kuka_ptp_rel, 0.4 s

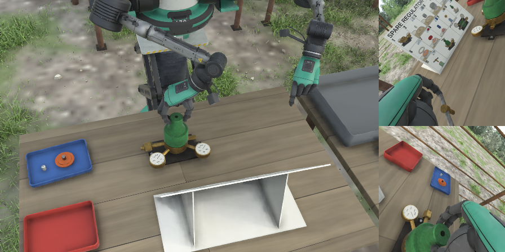R joints 125 13 -120 77 105 -109 154, 525 -124 161, 0 -1 -100, -20 -98 1, 33, tips 15 22 124, 24 70 125, 6 70 125, -10 40 63, -21 39 57. L joints 72 77 -55 110 91 -64 -5, 505 289 141, -1 0 -100, -82 58 1, 43, tips 15 -8 124, 15 -86 125, 6 -45 63, -10 -43 56, -22 -42 51. Torso joints 228. Base. Camera 1217 -322 982, -61 21 -76, 29 96 4

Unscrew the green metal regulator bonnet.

R: PTP_REL {A1 7.23, A2 11.54, A3 -1.05, A4 23.61, A5 -18.59, A6 18.35, A7 -30.17}
R: GRIP(17.5)
R: SET_index({index_x 0.6, index_y -2.6, index_z 0.2})
R: SET_ring({ring_x 0.2, ring_y -0.2, ring_z -4.4})
R: SET_little({little_x 0.5, little_y 0.1, little_z -1.8})
L: PTP_REL {A1 0.06, A2 -0.05, A3 0.04, A4 -0.18, A5 0.10, A6 -0.08, A7 -0.14}
L: GRIP(27.5)
